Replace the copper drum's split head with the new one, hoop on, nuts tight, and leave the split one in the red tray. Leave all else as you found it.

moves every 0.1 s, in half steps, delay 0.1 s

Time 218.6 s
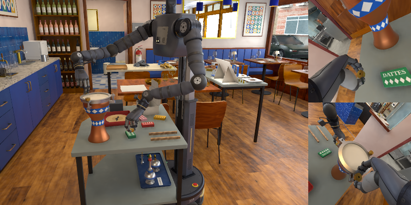C517 R393591605500600500549500413021t515528624i523564625m507564625r490542559l479541553e422537689 L466638577500600500577500563019t515469623i524436625m506435625r491460559l479460554e562570574

Rt500512497i499494499m500495499r500501498l500501499 L471396521500488500500t501490498i499504499m500506498l500499498e470504500
Rt500513496m500495498l500501498 L472398520499488499500t501491498e462504502
Rt500512497r500501498 L472398523500490497500t500492498i499503499m500505498r500499499l500499499
Rt500510498m500496499 L471398521501490499500t500492498l500499499
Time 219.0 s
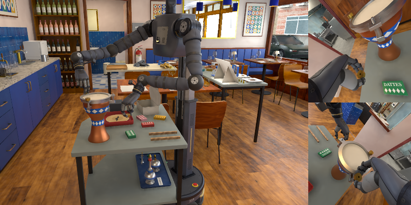C517 R393591605500600500549500413020t515529624i524564625m507564625r490543557l478541552e422537689 L460616581500600500571500570020t515470624i524435625m506435625r490459557l479459552e554571574

Rt500509498i499496499m500497499 L469398523500488500500r500498499
Rt500508498 L466400525500488500500
Rt500506498i500497499m500498499 L459404529500488500500t500490497i499504499m500506498e411496516
Rt500505499i500498499r500499501l500500501 L452412533500488500500
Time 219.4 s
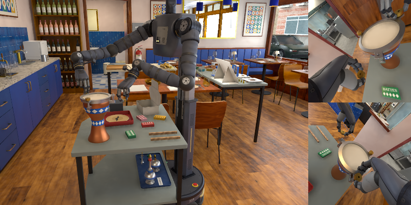C517 R393591605500600500549500413021t515528624i523564625m507564625r490543556l478542551e422537689 L453594586500600500565500576021t515471624i523435625m506435625r490457556l478458551e539571578

L443434538500490500500t501489497
Rt500508498i499497499m500497499r500499502l500499502 L439458542500490500500t501488497i499505499m500507498
Rt500512497i499495499m500496499r499500500l501500500 L449480536499492499500t501487496m500508497
Rr499501499 L465496524500496500500
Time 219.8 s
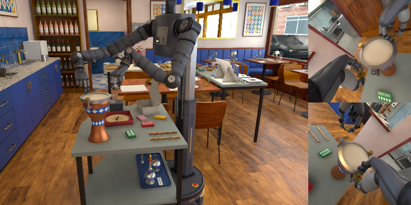C517 R393591605500600500549500413021t515528624i524564625m507564625r490542558l478541553e422537689 L441581595500600500559500581020t515470624i523435625m506435625r490457556l478458551e520569585

Ri499494498m500495498l500501499 L481502512500498500500t501489497m500507497
Rr500501498 L491502505
Rt500509498l500500499
Ri499495499m500496499
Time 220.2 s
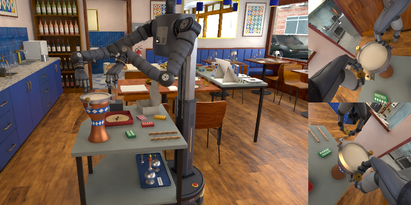C517 R393591605500600500549500413020t515529624i524564625m507564625r490543556l478542552e422537689 L437581597500600500558500582020t515470624i523435625m506435625r490457556l478458551e518568587

Rt500511498
Rt500511497 Lt500490497
Rt500509498 L500502500
Rt500507498i499496499m500497499 L500512500
Rt500505498i499497499m500498499r500500501 L501524501
Rt500504499r500499502l501500501 L501528501t500488497
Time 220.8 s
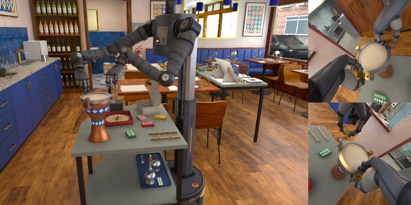C517 R393591605500600500549500413021t515528624i523564625m507564625r490543556l478542551e422537689 L437583597500600500558500582020t515471624i523435625m506435625r490457556l478458551e519569588

Rt500506499l501499502 L500524500
Rt500510498i500495499m500496499 L500520500
Rt501514496i499493498m500494498 L500516500
Rr500501499l500501499 L500514500
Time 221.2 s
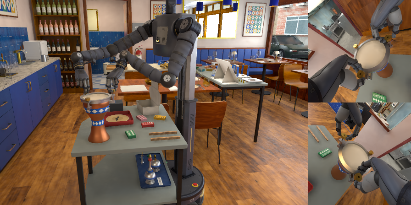C517 R393591605500600500549500413021t515528624i524564625m507564625r490542558l479541553e422537689 L437588598500600500558500582020t515470624i523435625m506435625r490457556l478458551e521570588

Rt500511497i499494498m500495498r500501498 L500512500t501489497m500506498
Rt500510498i499495499 Lt501490497i500504499
Rm500496499l500500499 L501502501
Rt500510498
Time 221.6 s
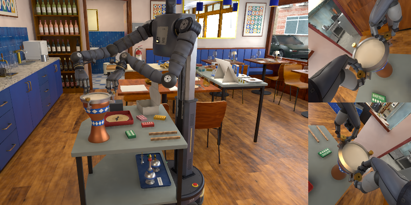C517 R393591605500600500549500413021t515528624i523564625m507564625r490543556l478542551e422537689 L437590598500600500558500582020t515470624i524435625m506435625r490457556l478458551e522570588

Rt500508498i499496499m500497499
Rt500506498i500497499m500498499 L500500500500502500500
Rt500504499i500498499m500499500r500499501l501500501 L500500500500516500500e508496479
Rr500499502l501499502 L500500500500536500500
Rt500506499i499496499m500497499r500499503l501499503 L500502500500568500500t501489497i499505498m500507497
Rt500510498i499495499m500495498r500500501l500500501 L500502500501596499500
